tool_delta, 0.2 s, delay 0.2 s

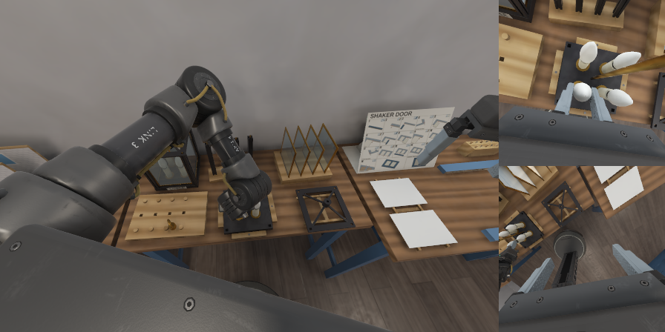R 392 268 215, 0 100 0, 97 0 -25, 110. L -45 633 313, -3 91 42, 100 0 8, 30. Base. Head 14 52. Camera 774, 0 79 62, 100 0 0

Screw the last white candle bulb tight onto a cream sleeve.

R500500500 L499500504500500500495 B500500500
